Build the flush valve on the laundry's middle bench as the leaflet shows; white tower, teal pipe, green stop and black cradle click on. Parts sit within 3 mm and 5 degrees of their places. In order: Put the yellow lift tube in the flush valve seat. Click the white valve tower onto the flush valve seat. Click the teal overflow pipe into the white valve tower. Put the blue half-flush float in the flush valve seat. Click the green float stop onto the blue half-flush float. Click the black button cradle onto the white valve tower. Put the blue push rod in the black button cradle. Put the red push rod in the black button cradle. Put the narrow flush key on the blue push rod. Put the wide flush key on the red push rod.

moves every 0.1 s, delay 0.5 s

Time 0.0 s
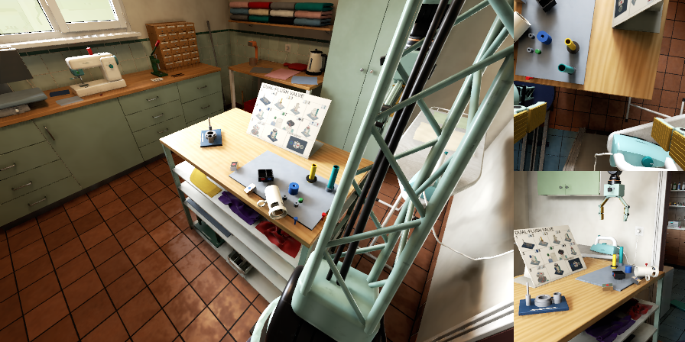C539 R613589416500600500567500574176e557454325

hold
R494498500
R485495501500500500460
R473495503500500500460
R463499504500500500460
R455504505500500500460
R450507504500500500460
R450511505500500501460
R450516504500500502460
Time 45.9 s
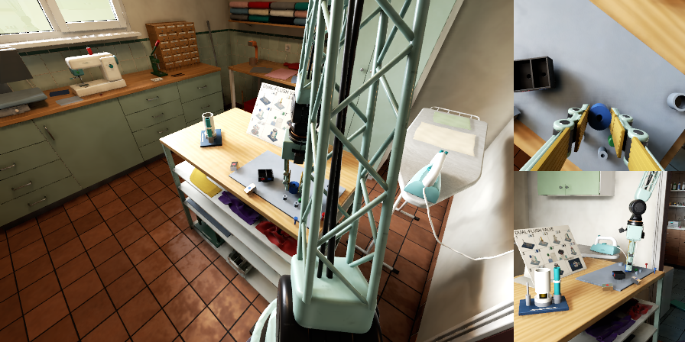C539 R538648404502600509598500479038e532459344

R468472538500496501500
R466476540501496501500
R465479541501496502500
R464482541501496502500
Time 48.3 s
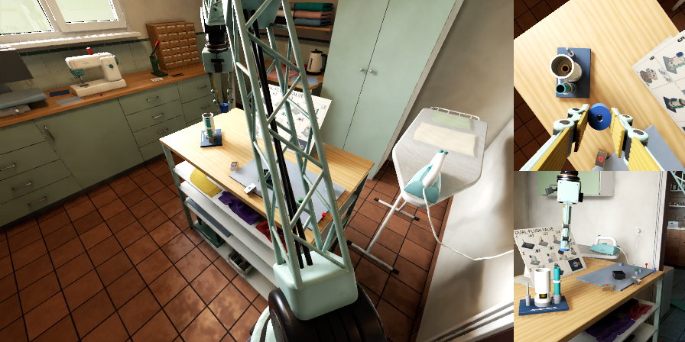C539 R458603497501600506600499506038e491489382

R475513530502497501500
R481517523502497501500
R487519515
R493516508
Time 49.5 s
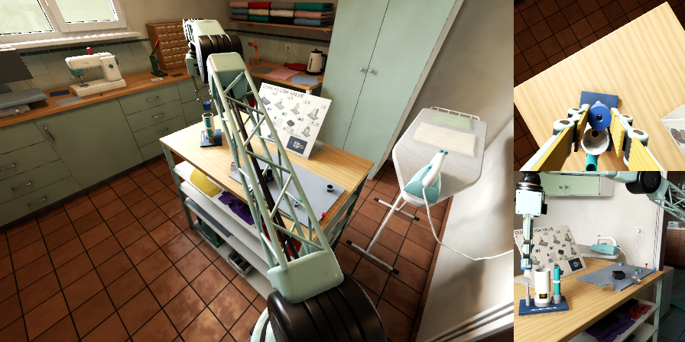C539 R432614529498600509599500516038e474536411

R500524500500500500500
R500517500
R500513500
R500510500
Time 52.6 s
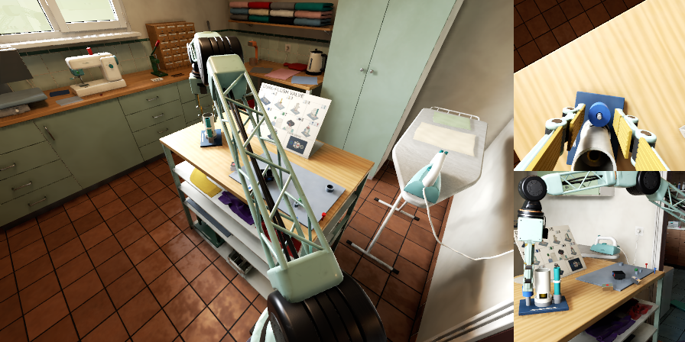C539 R431636529499600508599500517054e473537412

R527478467499506500500
R530481463499507500500
R533483459499508500500
R533485457499508500500
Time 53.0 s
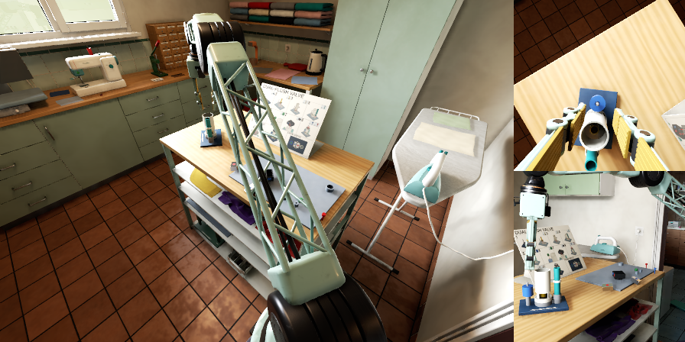C539 R434614526499600509599500513047e475529408

R534488457498508499500
R535491457498508499500
R535493457498507499500
R536494456498507499500
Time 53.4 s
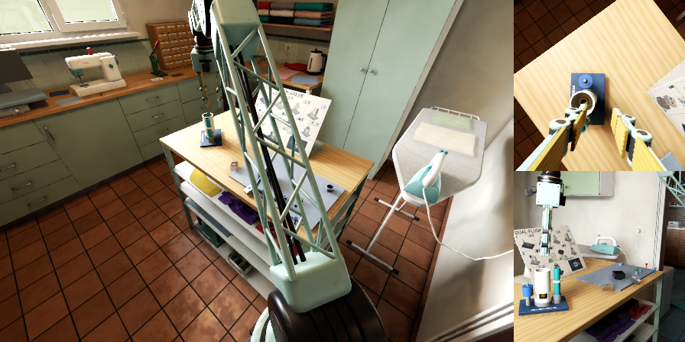C539 R446605511499600510600500503046e483506395

R535496456497508499500
R535497456497508499500
R535498457497508499500
R535499456498507499500
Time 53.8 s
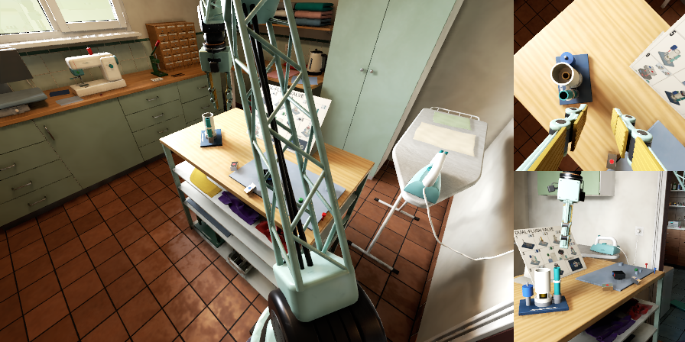C539 R460601493500599511600501492046e492485378

R536501457498507499500
R536502457497508499500
R535504457497508498500
R535505457498508498500
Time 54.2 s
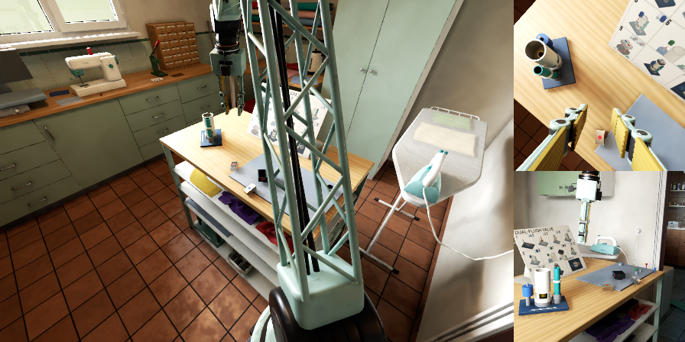C539 R475599473501599510598501480046e501470361

R534506457498507499500
R535507457498507499500
R535509458497508499500
R535510457497508499500
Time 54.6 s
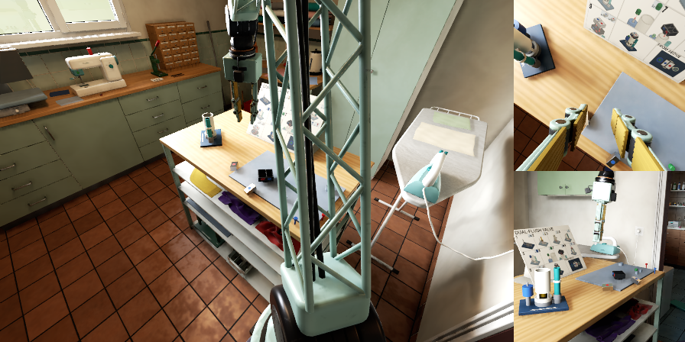C539 R488600457501599510596502471046e509460346

R535512458498507499500
R534513458498507498500
R534516459498508498500
R533519460498508498500
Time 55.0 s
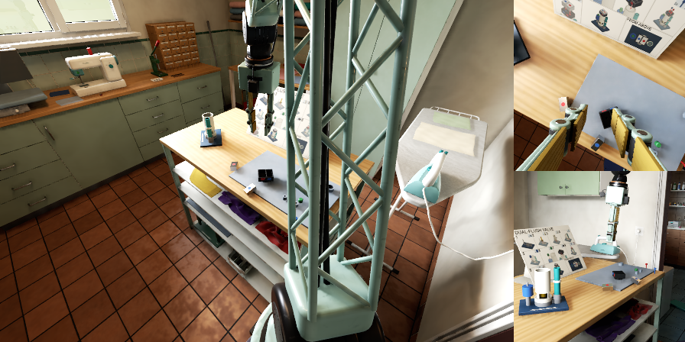C539 R505603436502599510591502459046e516454332

R533522461498508499500
R531525462498507499500
R530530464498507498500
R527535467499507498500
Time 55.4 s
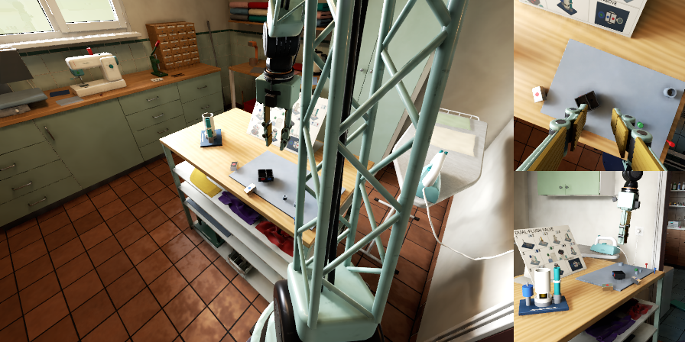C539 R520609417503600509586502450046e522449321

R522539474499506498500
R516540481498505498500
R509536489498504498500
R505530496
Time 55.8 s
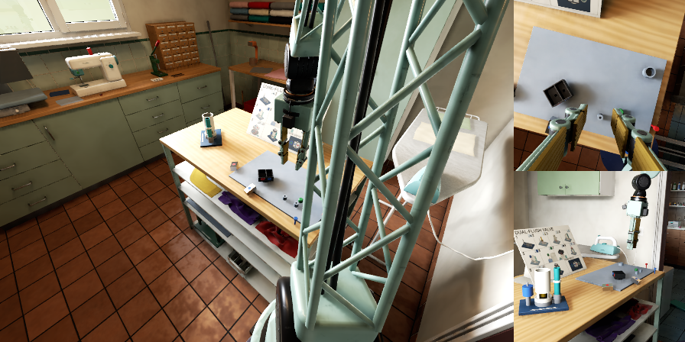C539 R533619400503600508580502440046e526447314

R502521499
R501513500500500499500
R500507501
hold
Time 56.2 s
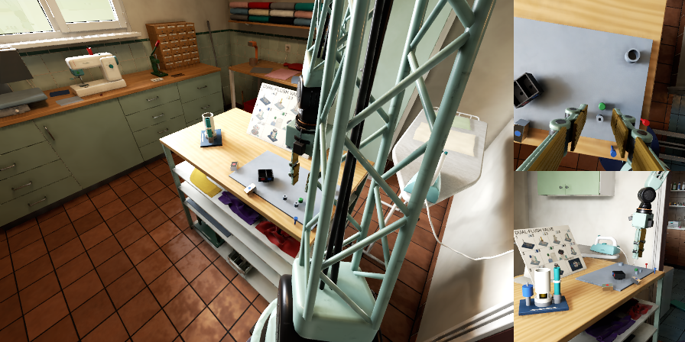C539 R542635390505600507575501434046e530449321

hold
hold
hold
R501506501
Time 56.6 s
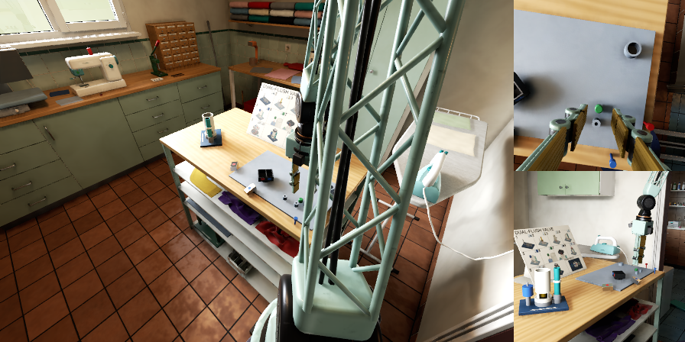C539 R543643389506600506574500433046e532453331

R501512501500500500486
R501517502
R501516501
R501514501
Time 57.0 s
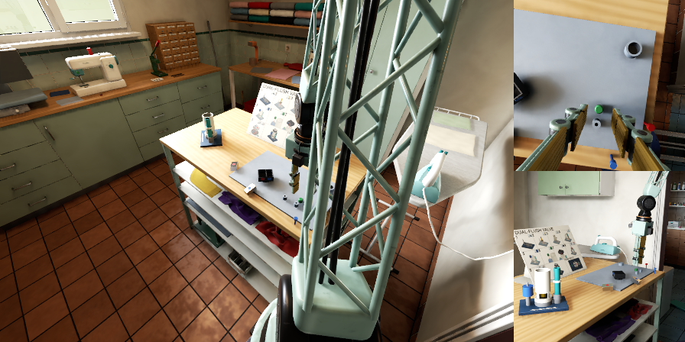C539 R543644389506600506574500433046e532454332

R500511500
R500508500
R501505500
hold
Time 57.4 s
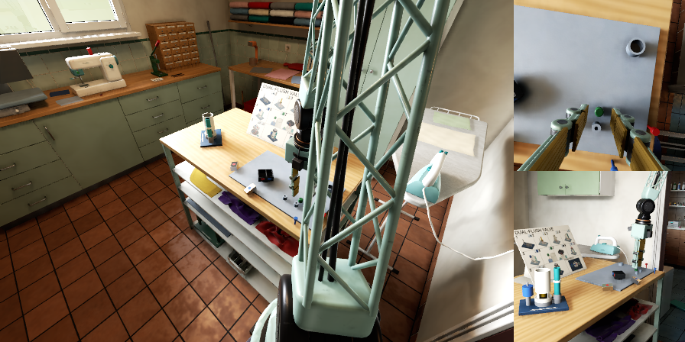C539 R543649390506600506574500433037e532456338

hold
hold
R500500501500500500468
hold
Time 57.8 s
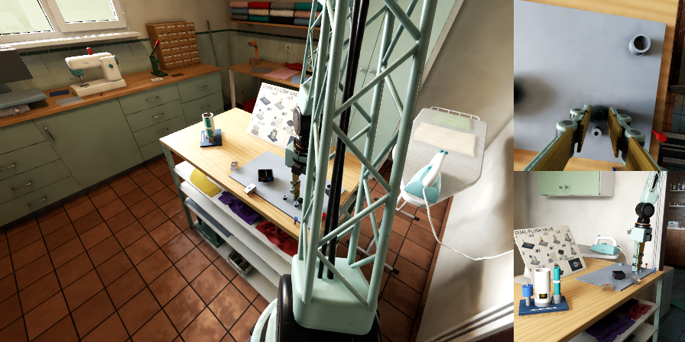C539 R543654390506600506574499433032e533459344

hold
hold
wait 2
R500498500
R499489500
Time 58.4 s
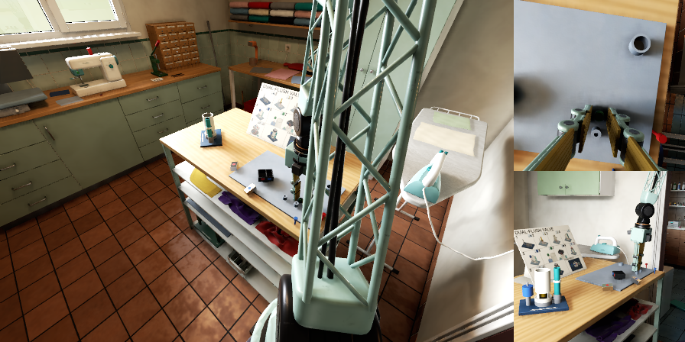C539 R543654390506600506574500433023e533459344

R499478501
R496466504500499500500
R491459510500497500500
R484456519499495500500
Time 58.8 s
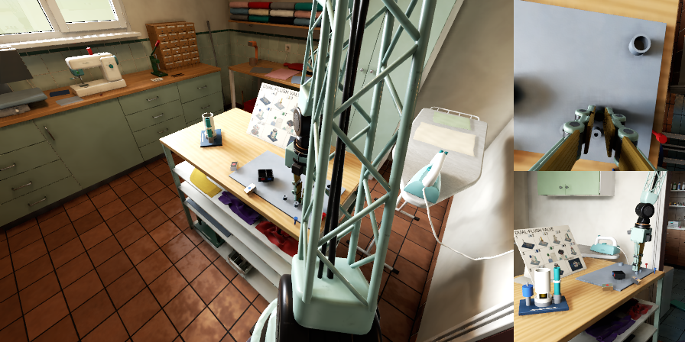C539 R543654390506600506574500433017e533459344

R478458527499494501500
R473464534499493501500
R470468537500493501500
R468473540501493501500
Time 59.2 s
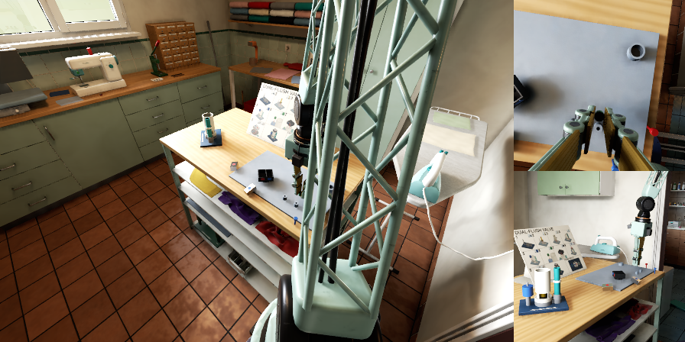C539 R543645391506600507575500433017e532454334

R467477541501492502500
R465481543501492502500
R465483544501492502500
R465485544501492502500
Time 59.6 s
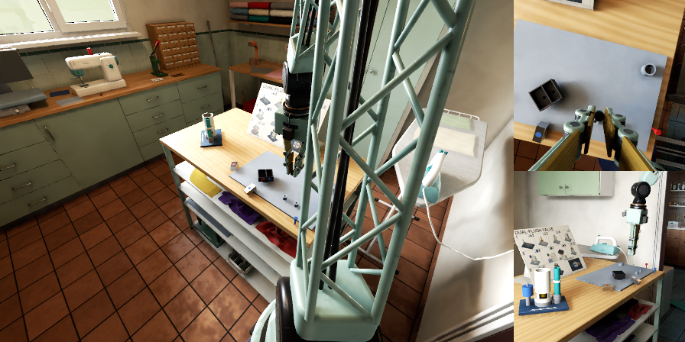C539 R533625404506600507581499441017e526450323

R464486544501492502500
R464489544501492502500
R464490545501492501500
R464492545502493501500
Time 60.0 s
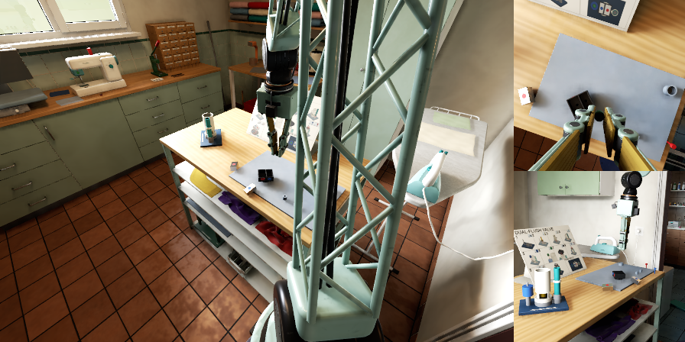C539 R518615421506600507587498450017e521451327

R463493545502493501500
R463494545502492501500
R463495546502492502500
R464496545502492502500
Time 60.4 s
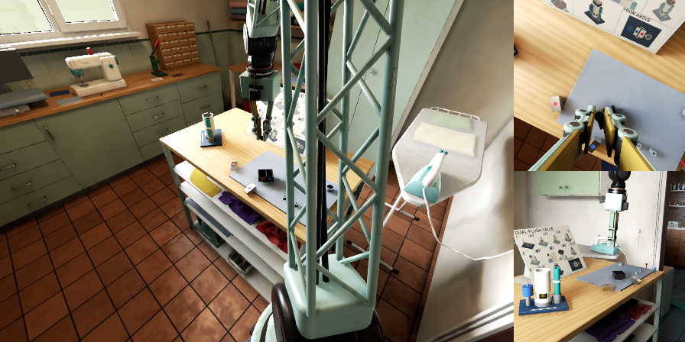C539 R505610437504600507591499459017e516456337

R464497546502492502500
R463498546502492501500
R463499546502492501500
R463500545502492501500
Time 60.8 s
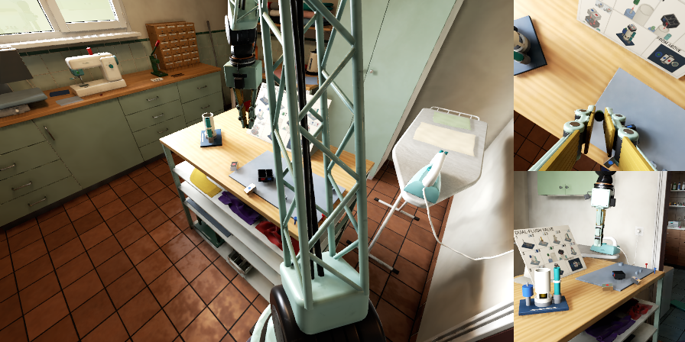C539 R490606456504600507595498469017e508463350

R463501545502492501500
R463503546502492501500
R463504546502492501500
R463506546502492502500
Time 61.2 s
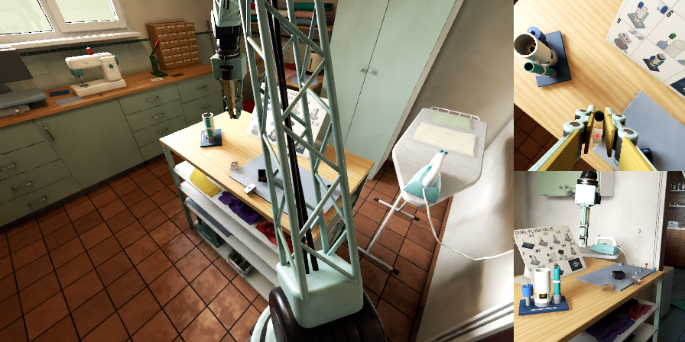C539 R475604475502600507598499481017e501473365

R464506546503492502500
R466508543503492501500
R468509540502493501500
R470512537502493501500
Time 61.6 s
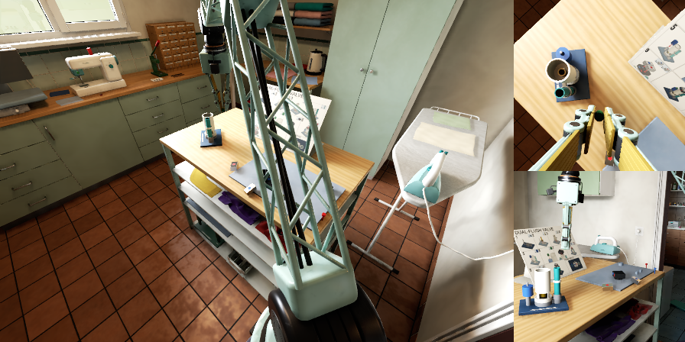C539 R459603494502600507600499492017e492487380

R474515534502493501500
R479516527502494501500
R486519519502496501500
R491518511501497501500
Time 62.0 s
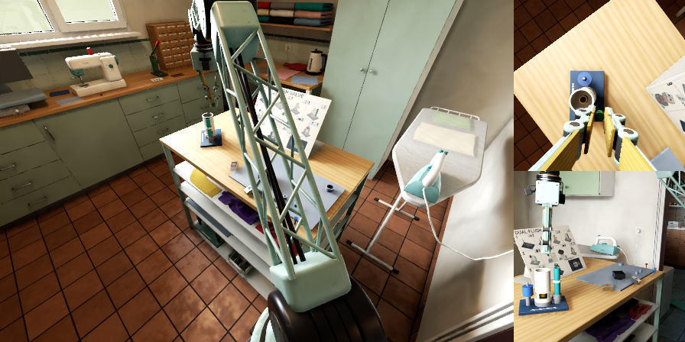C539 R443605515500600507600499505017e483507396

R496514505
R499508502
R500503500
hold
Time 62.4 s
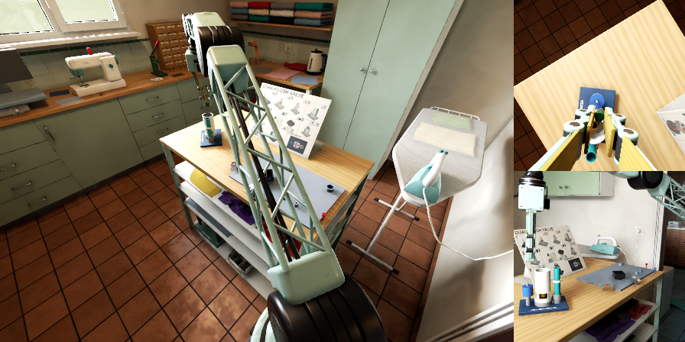C539 R433611527499600508599500515017e475531409

hold
hold
R501512500
R501524500500499500500
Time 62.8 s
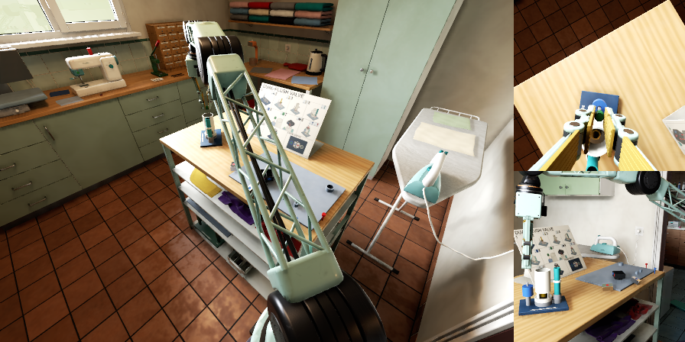C539 R431616529499600508599500516017e474537412

R500529500
R500524500
R500517500
R500513500
